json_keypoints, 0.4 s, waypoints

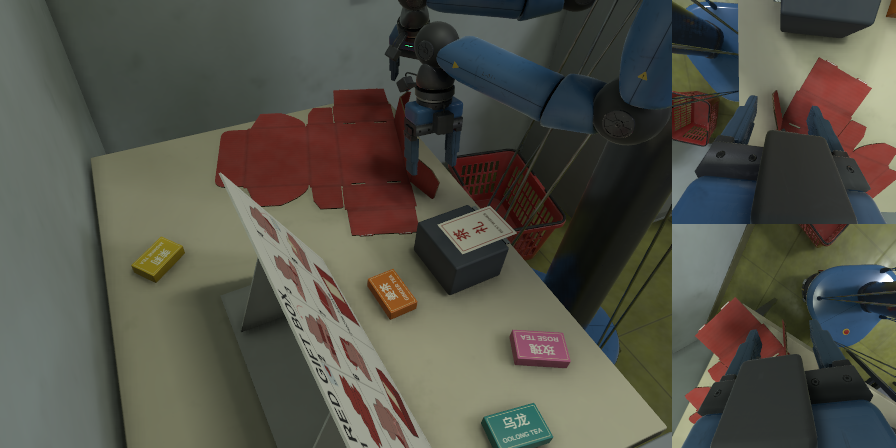R 331 -263 891, -8 -19 -98, -93 36 1, 70. L 313 59 894, -7 19 -98, 93 37 1, 73. Base. Camera 468 855 1537, 3 -70 -72, -100 -4 0
{"right": {"points": [341.4, -240.1, 1008.1, 373.6, -279.8, 890.5, 289.3, -247.1, 891.1]}, "left": {"points": [321.3, 35.5, 1011.5, 355.8, 76.2, 894.5, 269.9, 41.5, 893.8]}, "base": [0.0, 0.0, 0.000]}

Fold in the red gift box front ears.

{"right": {"points": [341.7, -240.4, 1007.8, 374.2, -280.2, 890.3, 289.7, -247.8, 890.7]}, "left": {"points": [316.6, 42.7, 1010.8, 343.4, 87.1, 893.7, 266.4, 41.2, 893.0]}, "base": [0.2, -0.1, 0.000]}
